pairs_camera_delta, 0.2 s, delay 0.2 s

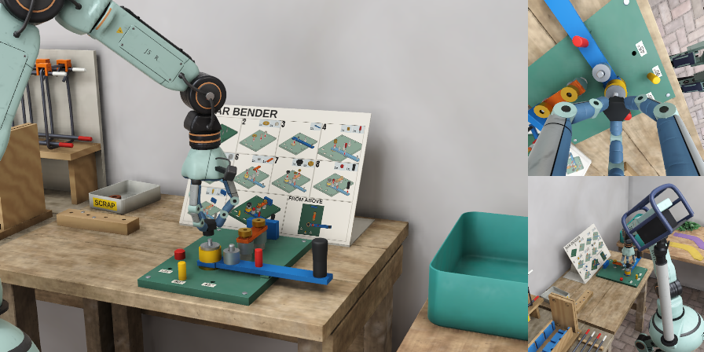R -108 88 1501, 2 97 26, -100 4 -6, 26, tips 0 -19 145, 17 11 146, -20 12 146. Base. Camera 570, -2 -96 -26

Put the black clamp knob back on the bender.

position x=+1 y=+2 z=+0 rotation rx=-0.2 ry=+0.1 rz=-0.1 grip=-15 thumb thumb_x=+0 thumb_y=+19 thumb_z=-10 index index_x=-24 index_y=-14 index_z=-16 middle middle_x=+25 middle_y=-15 middle_z=-15 | base forward=+0 left=+0 turn_left=+0.0
